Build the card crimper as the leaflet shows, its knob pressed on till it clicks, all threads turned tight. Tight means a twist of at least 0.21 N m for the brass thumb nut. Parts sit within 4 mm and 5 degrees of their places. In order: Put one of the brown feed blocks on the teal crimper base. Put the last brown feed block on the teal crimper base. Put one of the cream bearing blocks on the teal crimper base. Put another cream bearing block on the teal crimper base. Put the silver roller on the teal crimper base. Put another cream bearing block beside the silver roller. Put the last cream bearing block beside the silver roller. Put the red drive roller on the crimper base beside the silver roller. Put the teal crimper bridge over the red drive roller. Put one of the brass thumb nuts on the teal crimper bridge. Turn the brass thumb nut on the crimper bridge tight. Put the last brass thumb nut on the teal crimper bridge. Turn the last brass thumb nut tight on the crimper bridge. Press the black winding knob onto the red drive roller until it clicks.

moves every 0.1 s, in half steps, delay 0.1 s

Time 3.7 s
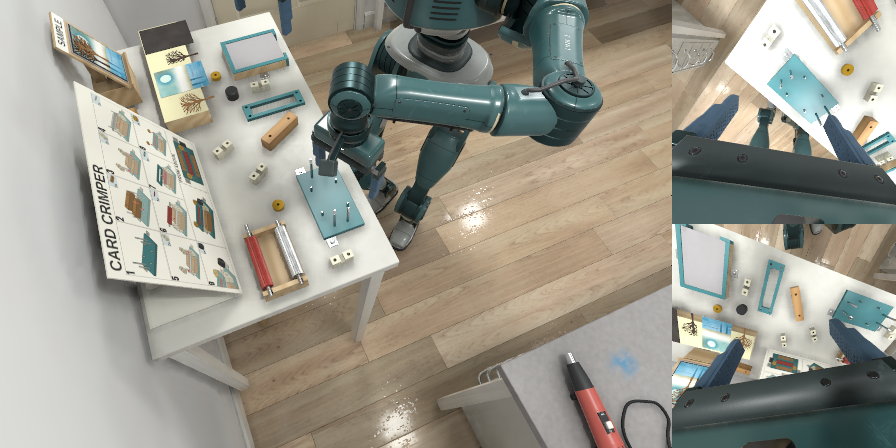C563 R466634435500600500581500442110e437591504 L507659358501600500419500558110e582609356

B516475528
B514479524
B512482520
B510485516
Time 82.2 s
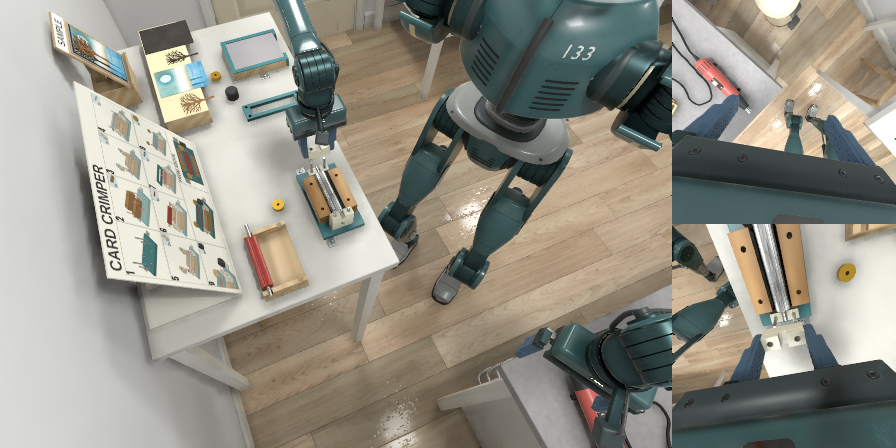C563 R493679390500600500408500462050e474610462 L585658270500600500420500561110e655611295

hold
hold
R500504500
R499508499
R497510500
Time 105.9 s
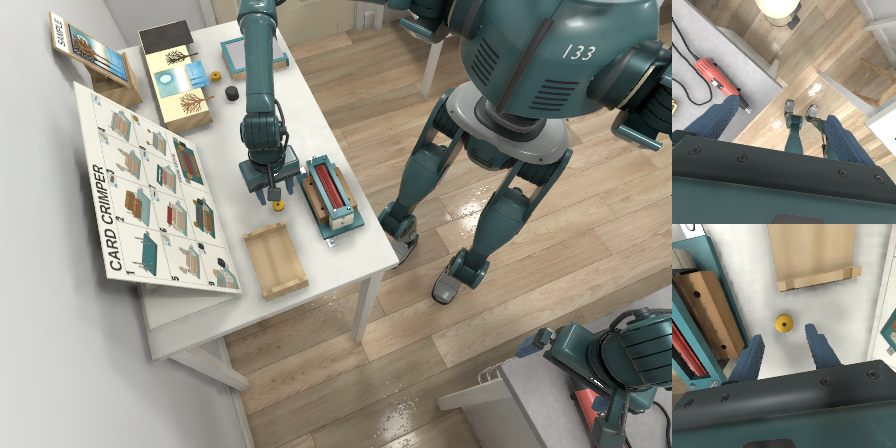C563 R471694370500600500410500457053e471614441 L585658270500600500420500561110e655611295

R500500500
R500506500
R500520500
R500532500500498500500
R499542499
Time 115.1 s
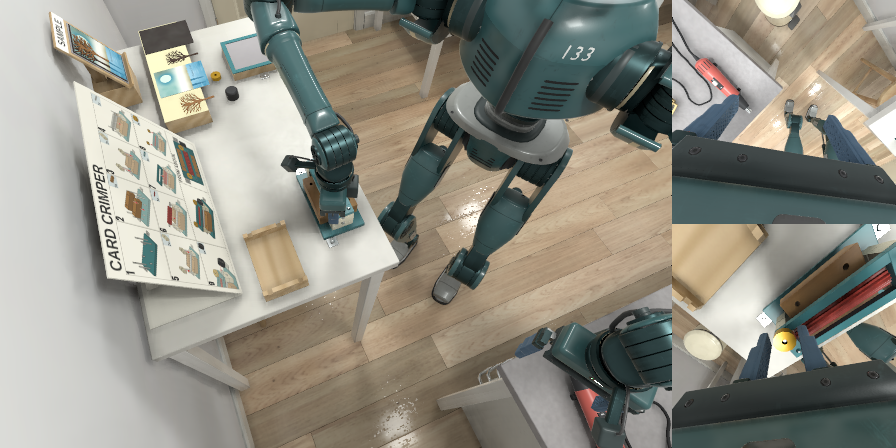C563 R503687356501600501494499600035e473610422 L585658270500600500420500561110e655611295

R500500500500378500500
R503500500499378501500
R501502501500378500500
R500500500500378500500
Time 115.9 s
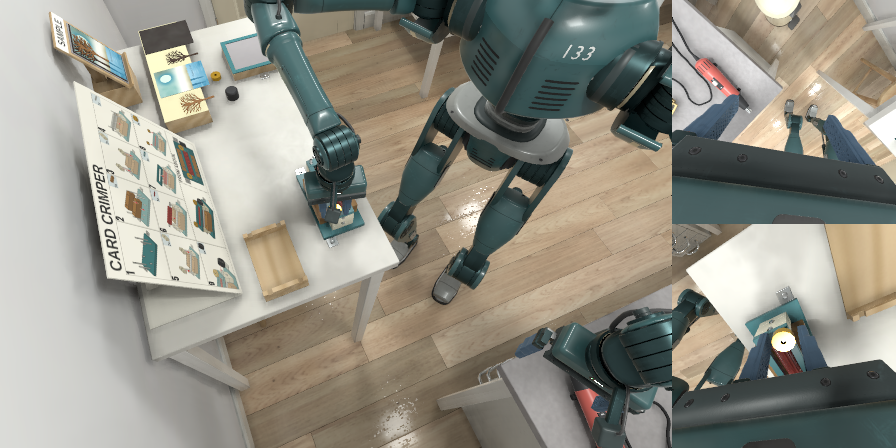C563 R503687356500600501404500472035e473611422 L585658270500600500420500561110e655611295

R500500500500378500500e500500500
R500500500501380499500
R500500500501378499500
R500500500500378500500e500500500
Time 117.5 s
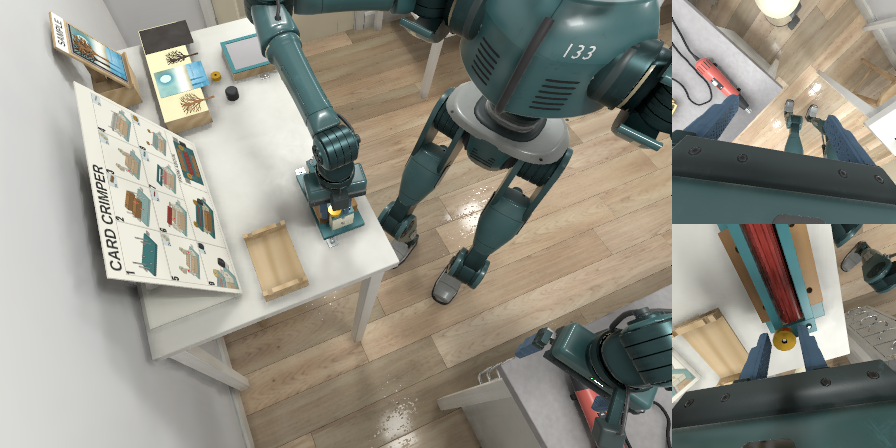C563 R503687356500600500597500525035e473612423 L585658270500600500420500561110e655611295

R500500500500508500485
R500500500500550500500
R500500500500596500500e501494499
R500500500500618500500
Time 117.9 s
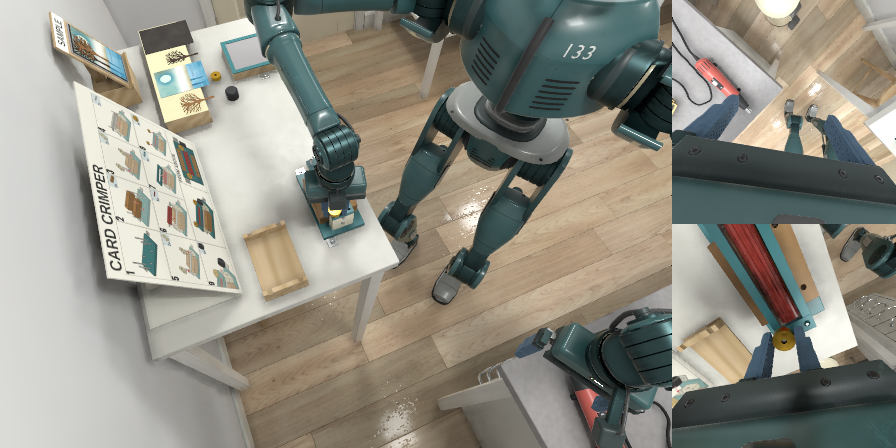C563 R503687356500600500600500502026e473612423 L585658270500600500420500561110e655611295

R499500499500622500500
R499500499500622500500
R499500499500624500492e500496500
R499500499500624500500
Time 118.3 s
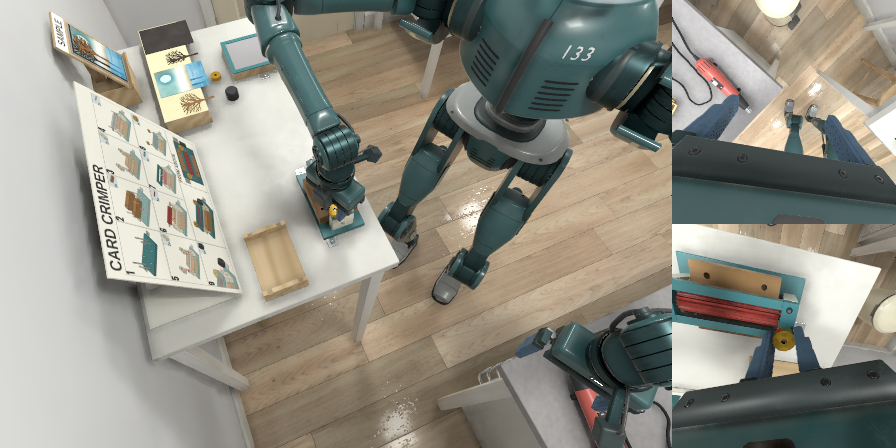C563 R503687356500600501565500424026e473612422 L585658270500600500420500561110e655611295

R500500500500622500500
R500500500500622500500
R499500499500622500500e500496500
R499500499500622500500
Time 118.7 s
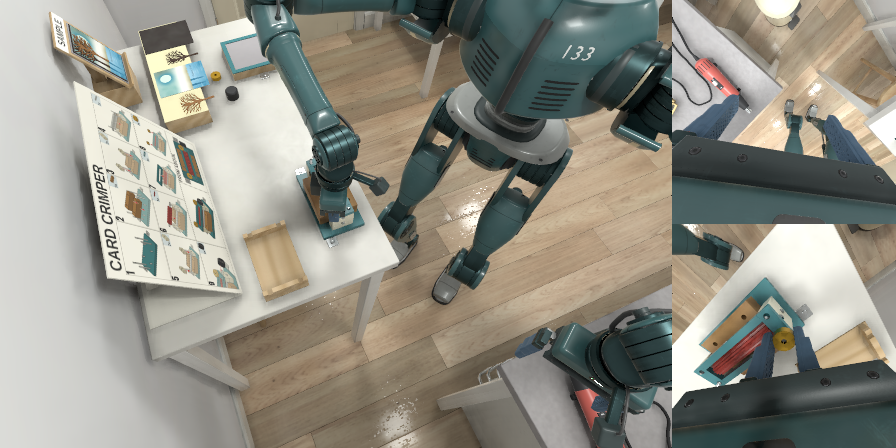C563 R503687356500600500481501402025e473612423 L585658270500600500420500561110e655611295

R499500499501622501500
R499500499501622501500e500494500
R499500499500624500500
R499500499500624500500
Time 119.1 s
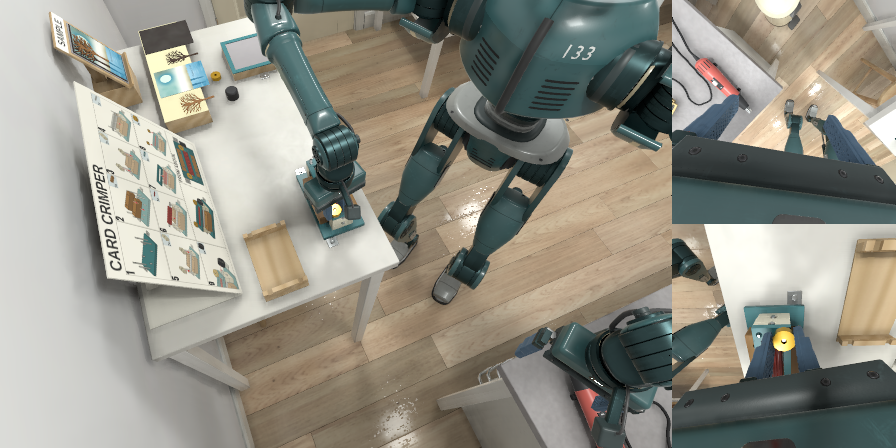C563 R503687356500600501411501454025e473611422 L585658270500600500420500561110e655611295

R499500499500622500500
R499498499500622500500e500496500
R499498499501624501500
R499498499501622501500
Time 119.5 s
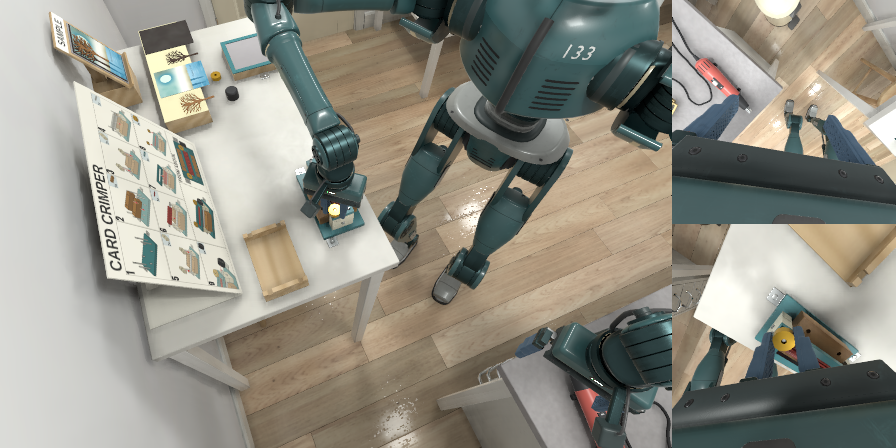C563 R503687356500600500408500540025e473611422 L585658270500600500420500561110e655611295

R499498499500622500500e501494499
R499498499499622501500
R499498499501624501500
R499498499500624500500
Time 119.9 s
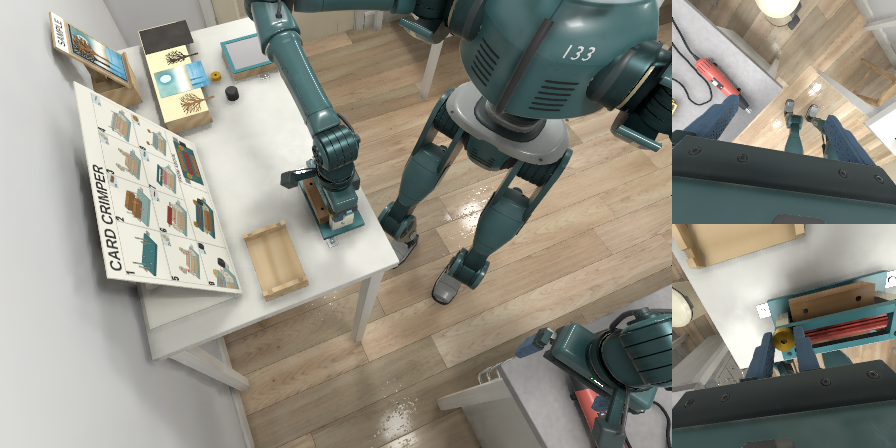C563 R503687356500600500474500597025e473610422 L585658270500600500420500561110e655611295

R499498499500622500500e501492499
R499498499501622501500
R499498499501614501500
R499498499500572500500
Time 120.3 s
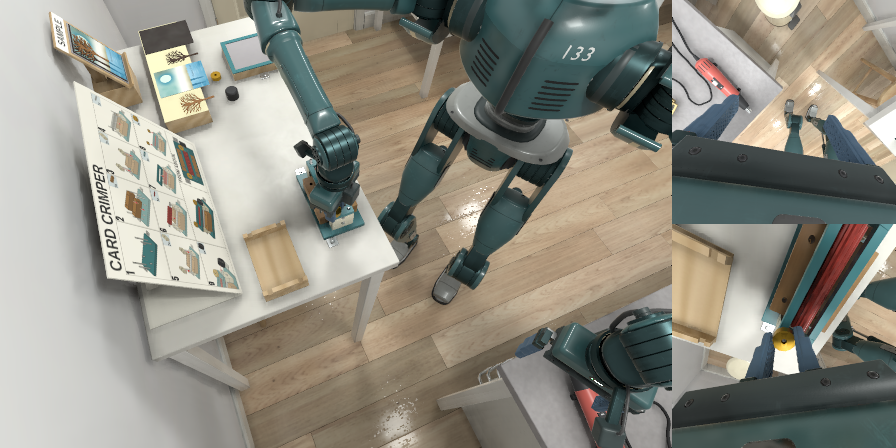C563 R503687356500600501559499581025e473610422 L585658270500600500420500561110e655611295

R499498499500528500500
hold
hold
R499498499500450500510
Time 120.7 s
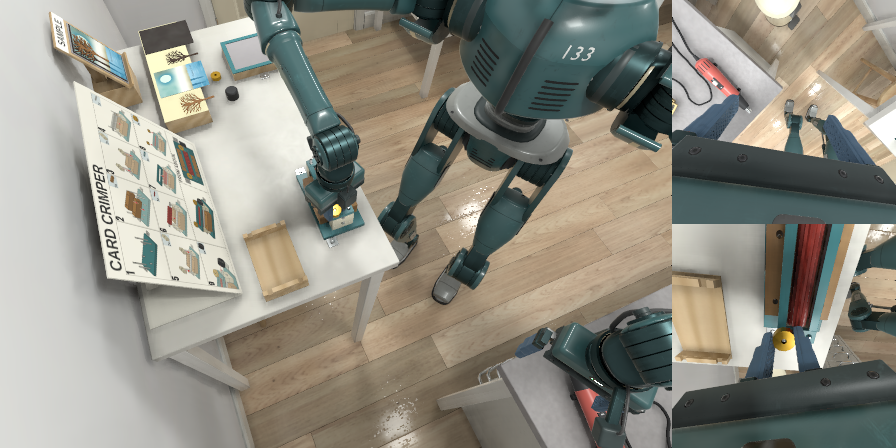C563 R503687356500600501575499566025e473610422 L585658270500600500420500561110e655611295

R499498499500400500500
R500498500500378500500e500498500
R501502501500376500500
R501500501500376500500
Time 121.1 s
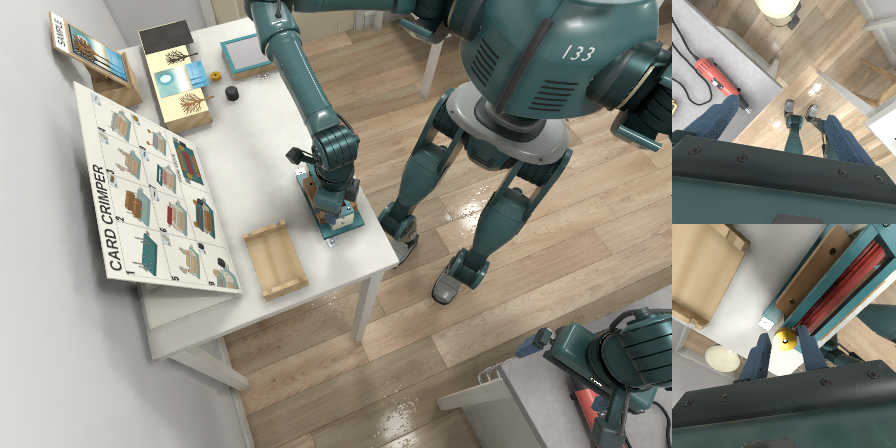C563 R503687356500600500516500599035e473610422 L585658270500600500420500561110e655611295

R501500501500378500500
R500500500500378500500e500498500
R500500500500378500500
R500500500500378500500
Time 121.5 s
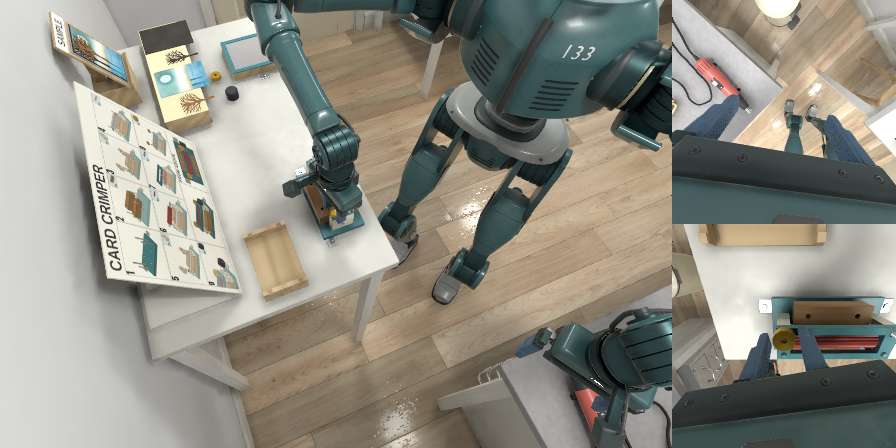C563 R503687356500600500433500574035e473611422 L585658270500600500420500561110e655611295

R500502500500378500500
R500500500500378500500e500498500
R500500500500378500500
R500500500500376500500
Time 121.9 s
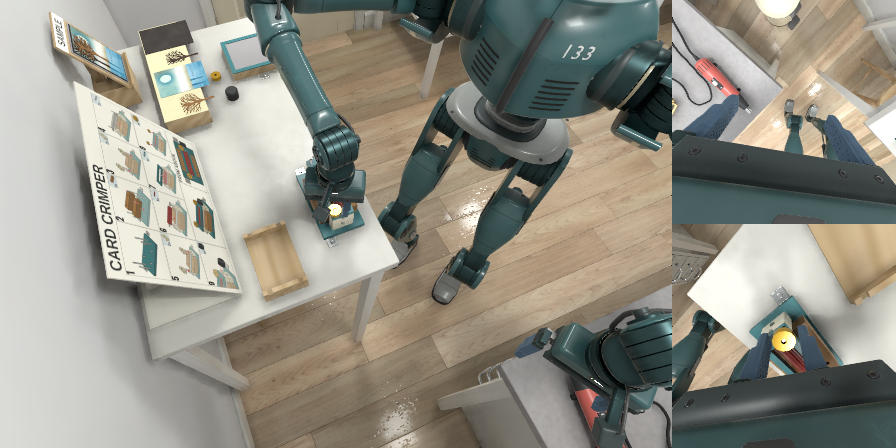C563 R503687356500600501400500495035e473611422 L585658270500600500420500561110e655611295

R499500501500376500500
R499500499500378500500e500498500
R500500500500378500500
R500500500501376499500
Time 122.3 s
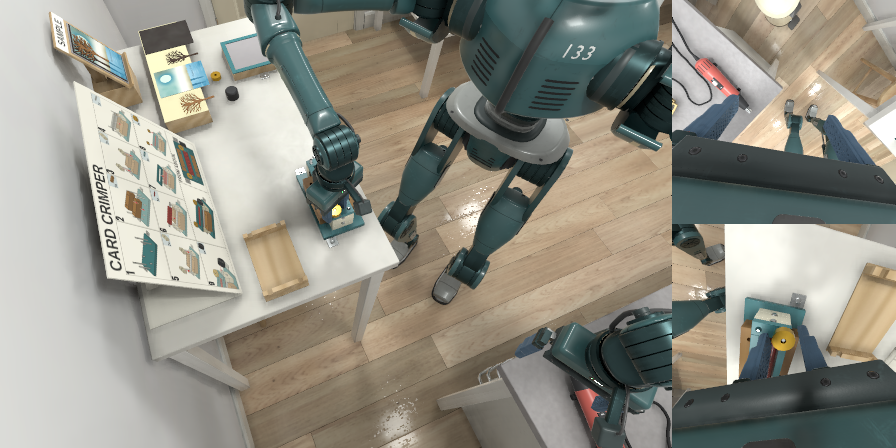C563 R503687356500600500442500419035e473611422 L585658270500600500420500561110e655611295

R500500500501378499500
R500500500500380500500e500500500
R500500500500378500500
R500500500500376500500
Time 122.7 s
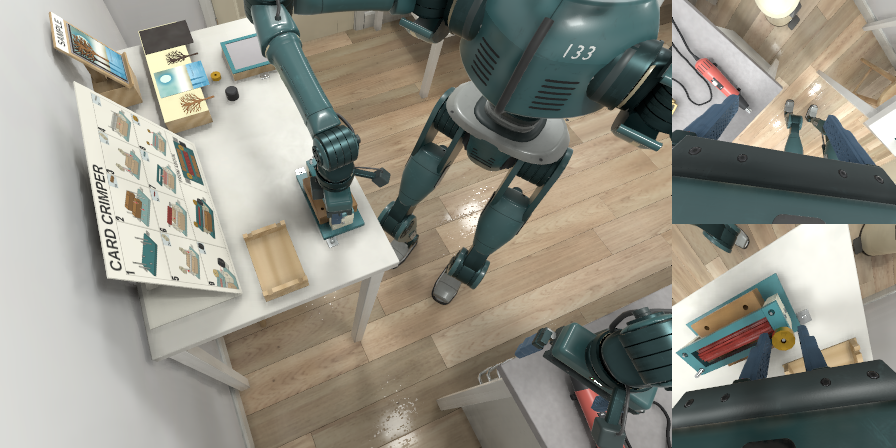C563 R503687356500600500527500404035e473612422 L585658270500600500420500561110e655611295

R500500500500376500500e501496499
R500500500500378500500
R500500500500378500500
R500500500501376499500
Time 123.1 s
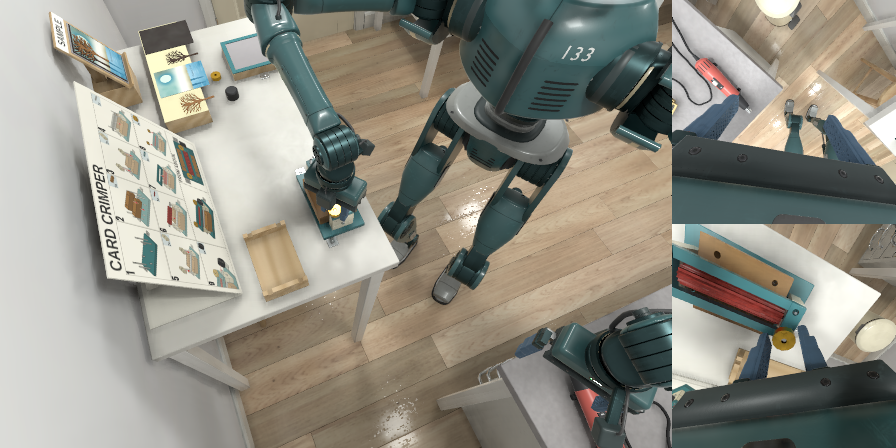C563 R503687356500600500592500461035e473611422 L585658270500600500420500561110e655612295

R500500500501386499500
R500500500500428500500
R500500500500472500500e500494500
hold
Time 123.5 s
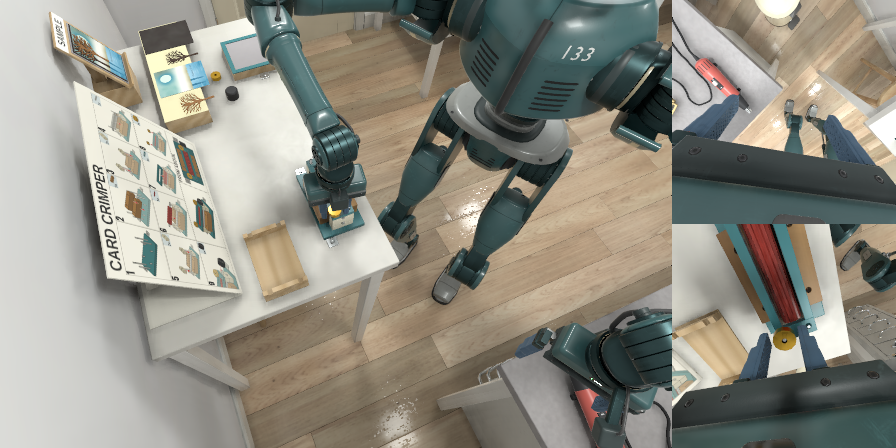C563 R503687356500600501597500526035e473613423 L585658270500600500420500561110e655611295

hold
R500500500500550500485
R500500500499600501500
R500500500500620500500e500498500
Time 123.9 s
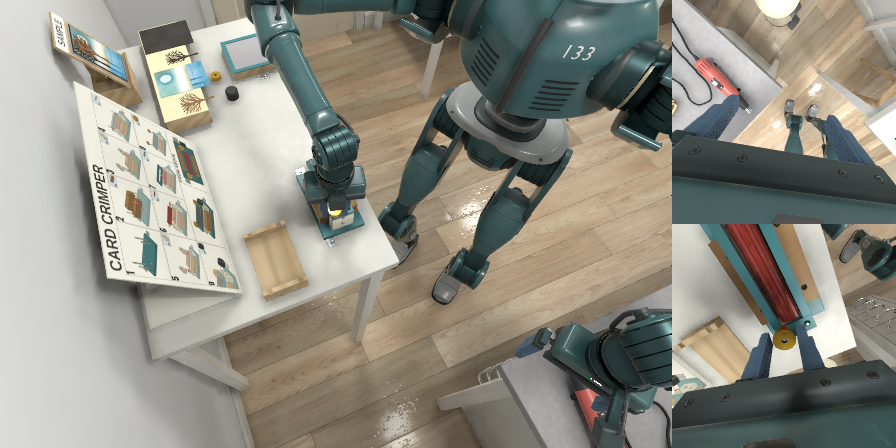C563 R503687356500600501600500503028e473612422 L585658270500600500420500561110e655611295

R499500501500622500500
R500500500500624500500
R500500500500618500492e501496499
R500500500500590500500
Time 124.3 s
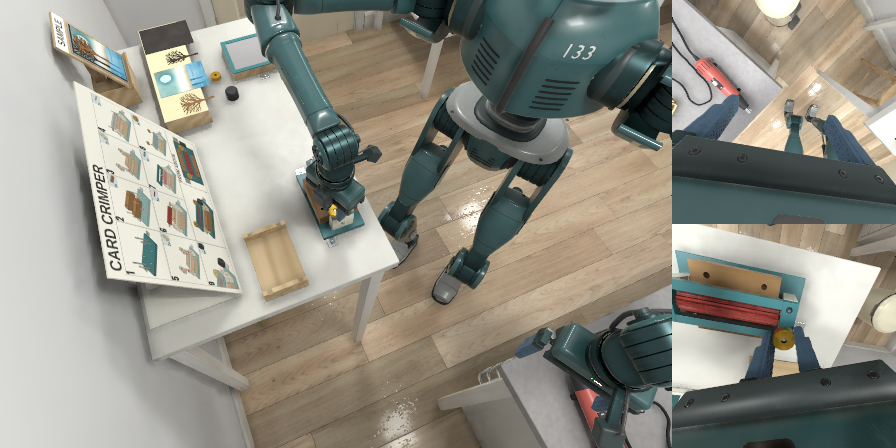C563 R503687356500600500565500424026e473612423 L585658270500600500420500561110e655611295

R500500500500560500500
R500500500500544500500
R500500500500540500500
R500500500500540500500
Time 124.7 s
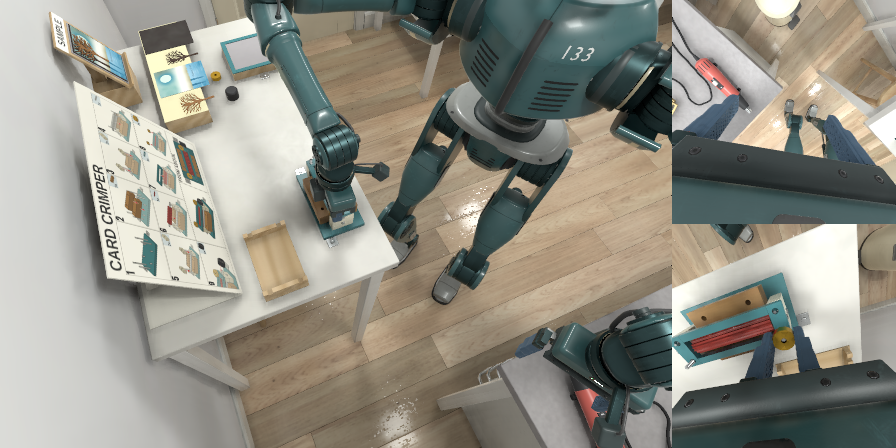C563 R503687356500600500526500403025e473611422 L585658270500600500420500561110e655611295

R500500500500546500500
R500500500500572500500
R500500500500602500500e501496496
R500500500500620500500
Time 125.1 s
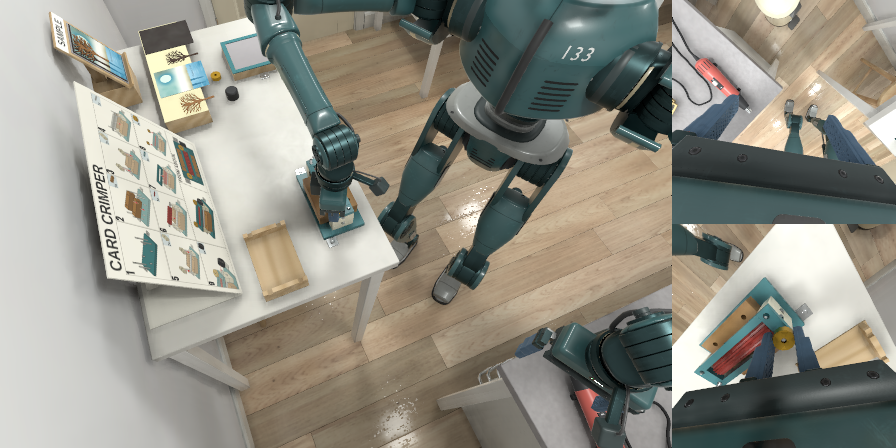C563 R503687356500600500481500402025e473612423 L585658270500600500420500561110e655611295

R500500500500622500500
R500500500500624500500e500500500
R499500499500624500500
R499500499500622500500e503492494
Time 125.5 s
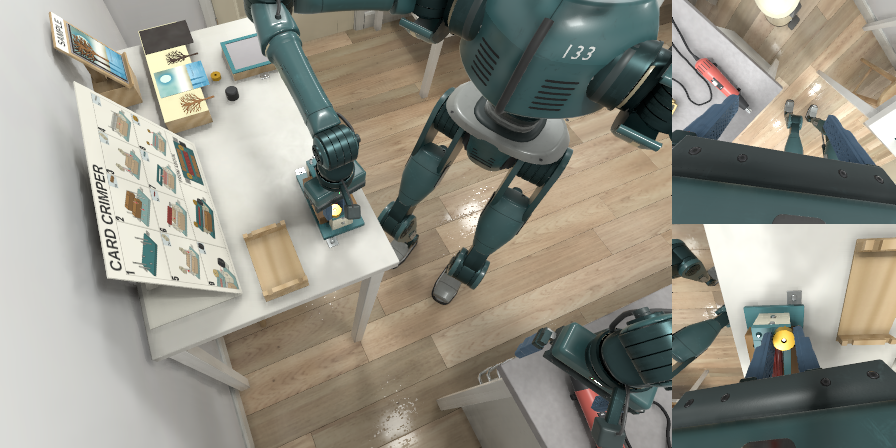C563 R503687356500600500411500454025e473611422 L585658270500600500420500561110e655611295

R499500499500622500500
R499500499500622500500
R499500499500622500500
R499500499500622500500
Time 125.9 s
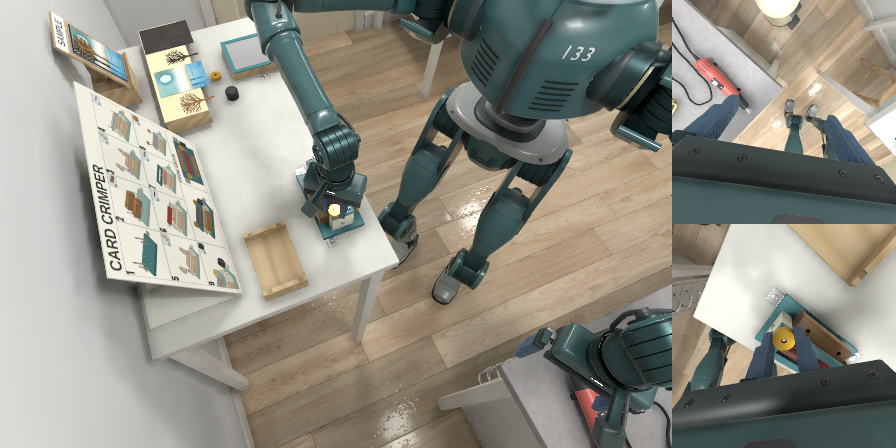C563 R503687356500600500408500540025e473611422 L585658270500600500420500561110e655611295

R499500499500624500500e501498496
R499500499500622500500
R499500499500622500500
R499498499500622500500e501494499
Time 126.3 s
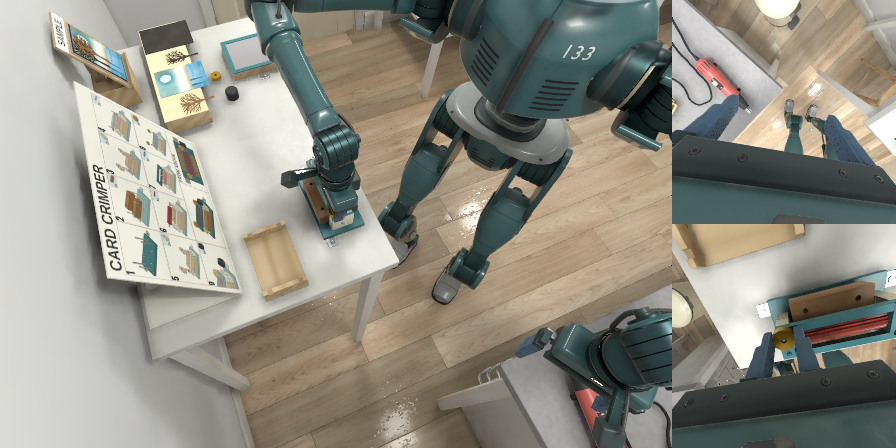C563 R503687356500600500474500596025e473611422 L585658270500600500420500561110e655611295

R499498499500624500500
R499498499500622500500
R499498499500614500500
R497498500500574500500
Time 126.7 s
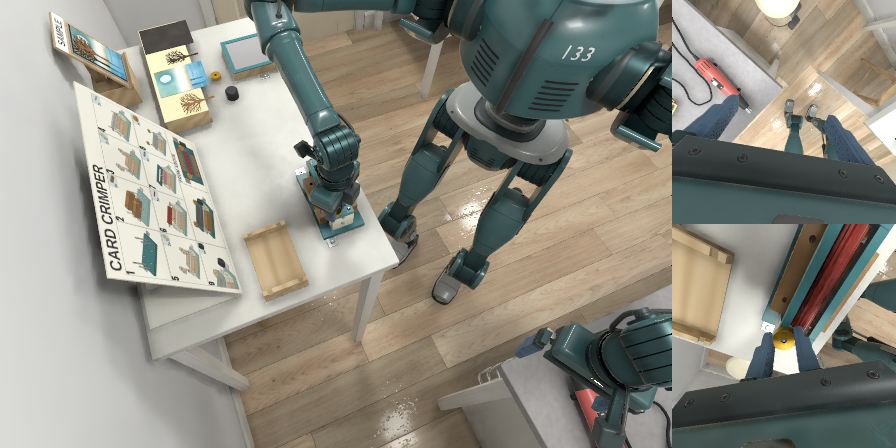C563 R503687356500600500558500581025e473610422 L585658270500600500420500561110e655611295

R497498500500528500500
hold
hold
R500500500500500500500
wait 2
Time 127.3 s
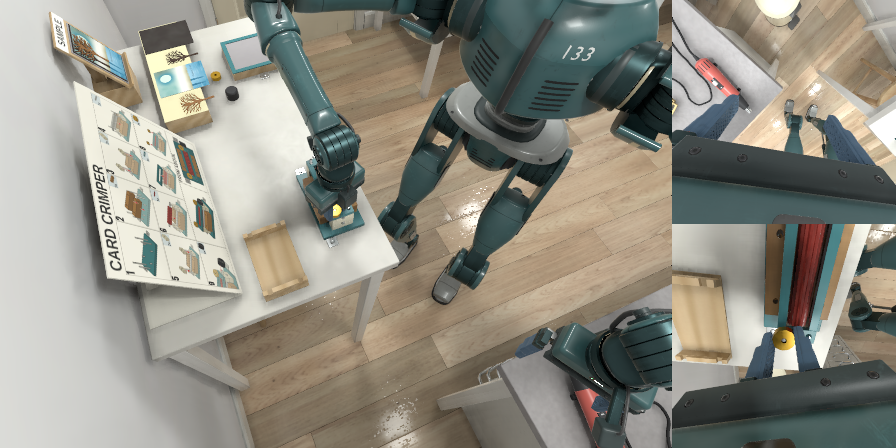C563 R503687356500600500575500566025e473611422 L585658270500600500420500561110e655611295

hold
R499500501500450500510
R497498500500400500500
R500500500500378500500
R500500500500378500500e500498500
